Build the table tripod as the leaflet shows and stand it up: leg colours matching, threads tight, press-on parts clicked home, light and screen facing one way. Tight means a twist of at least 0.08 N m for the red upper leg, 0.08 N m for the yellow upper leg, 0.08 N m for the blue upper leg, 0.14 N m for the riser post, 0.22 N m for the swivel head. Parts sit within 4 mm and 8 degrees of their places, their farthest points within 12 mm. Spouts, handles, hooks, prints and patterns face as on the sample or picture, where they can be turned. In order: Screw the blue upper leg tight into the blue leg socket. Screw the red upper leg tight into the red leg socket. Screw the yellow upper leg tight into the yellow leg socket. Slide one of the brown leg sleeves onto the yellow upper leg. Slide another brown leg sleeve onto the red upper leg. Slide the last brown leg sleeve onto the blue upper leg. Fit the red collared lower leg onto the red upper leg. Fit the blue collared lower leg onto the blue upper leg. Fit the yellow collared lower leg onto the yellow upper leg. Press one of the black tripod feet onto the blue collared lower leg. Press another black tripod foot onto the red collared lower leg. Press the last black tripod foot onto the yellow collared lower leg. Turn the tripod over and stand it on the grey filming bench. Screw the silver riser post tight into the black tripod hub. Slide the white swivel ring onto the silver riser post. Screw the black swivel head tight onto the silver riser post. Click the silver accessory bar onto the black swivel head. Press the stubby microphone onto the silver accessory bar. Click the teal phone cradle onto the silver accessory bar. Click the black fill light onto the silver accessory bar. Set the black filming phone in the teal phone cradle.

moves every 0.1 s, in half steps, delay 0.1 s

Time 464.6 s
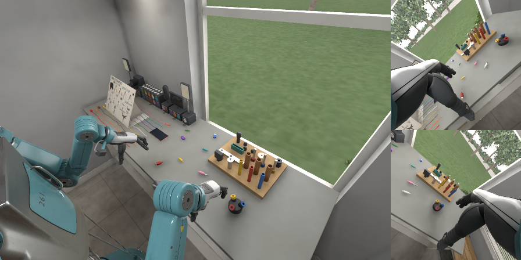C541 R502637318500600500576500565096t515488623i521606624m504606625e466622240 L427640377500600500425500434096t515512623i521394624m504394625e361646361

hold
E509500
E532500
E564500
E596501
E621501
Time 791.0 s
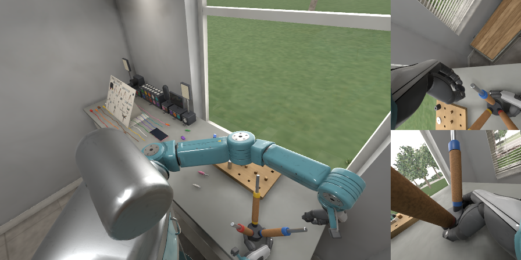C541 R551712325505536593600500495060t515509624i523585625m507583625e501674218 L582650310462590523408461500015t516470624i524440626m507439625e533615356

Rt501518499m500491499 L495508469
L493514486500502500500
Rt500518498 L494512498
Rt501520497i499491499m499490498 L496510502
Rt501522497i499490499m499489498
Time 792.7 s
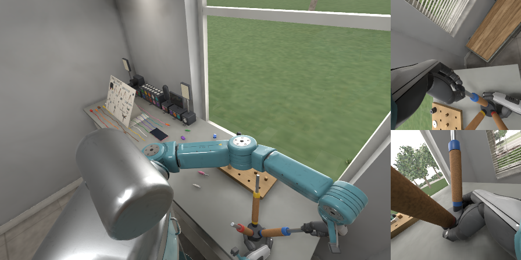C541 R551712325505536593600500495060t515509624i523585625m507583625e501674218 L580655306461589523409460502015t516470624i524440626m507439625e533616352

Rt500517499m500491499
Rt500516499i499493500m500492499
hold
Rt501518499i499492500m499491499
Rt501521498i499491500m499490499
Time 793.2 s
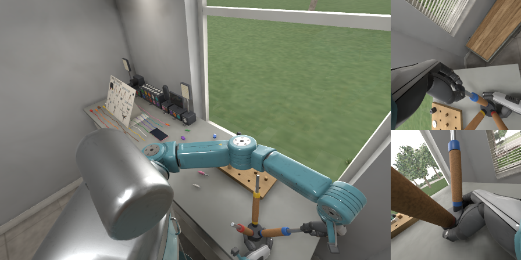C541 R551712325505536593600500495060t515509624i523585625m507584625e501674218 L579655306461589523409460502015t516470624i524440626m507439625e533616353

L497504500
Rt501522497i499490499m500489498 L497506500t500489497i499507497m500505498
Rm500488498 L497508503t500496499i499502499m500502499
L497508503498500499500t500501500i500499500m500499500
Rm500489498 L499506502t500501500i500498500m500499500
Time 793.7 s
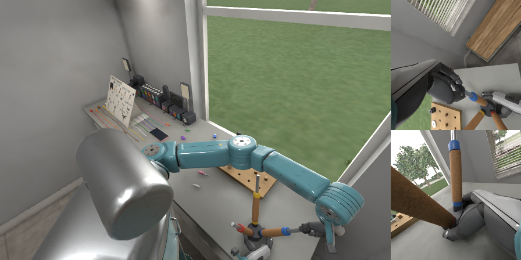C541 R551712325505536593600500495060t515509624i523585625m507584625e501674218 L579657306461589523408460502017t515471625i524439626m507439626e533617353

Rt501520498i500491500 L500504503t500501500i500498500m500498500
Rt501519498m500490498 L499506502t500502500i500498500m500497500
Rt500518498i500492500m500491499 L497508503t500505500i500493500m500494500
Ri499492500 L490520505502500501500t500507500i500491500m500492500
L484536510503502503500t500504500i499493500m500494500
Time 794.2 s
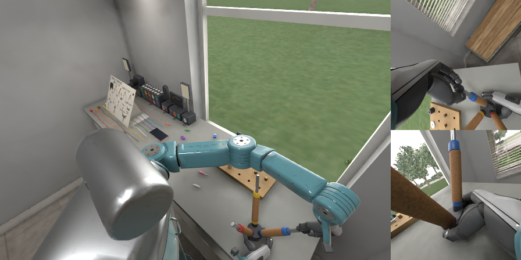C541 R551712325505536593600500495060t515509624i524585626m507583625e501674218 L578658307462590522408460502024t515474625i524436626m507435625e533618355

L477548514504502501500t500501500
Rt501520498i499491499m500490498 L476552516504502501500
L478550513
L485544511502502501500
L489534509i500501500
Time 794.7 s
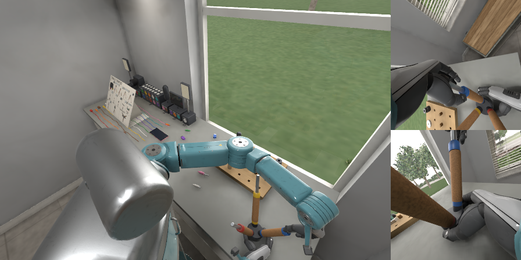C541 R551712325505536593600500495060t515509624i524585625m507583625e501674218 L572671310461588526409459503034t515478625i523429626m507429626e533625361

L492528506
Rt500518498i499492500 L492524506
L491524508
Rm499491499 L489526509e497506513
L489528509
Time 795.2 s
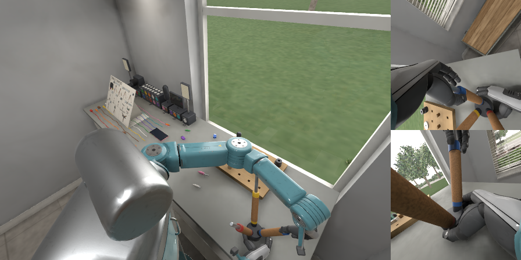C541 R550712325505536593600500495060t515508624i523584625m507583625e501674218 L571675311462589526409460503034t515478625i523430626m507429626e533629364

Ri500493500
Rm500492499 Lt500498500
Lt500498499
Lt500497499
hold
L495518506
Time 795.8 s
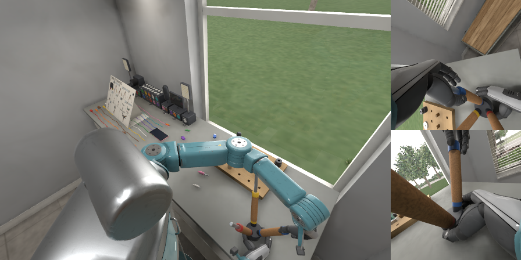C541 R550712326505536593600500495060t515508624i524584626m507582625e500674218 L571676311461589526409459503035t515479624i523430626m507429626e532628364

L499508504
L506492500t500496500
L512474492
L522452484t500496500
L527438481
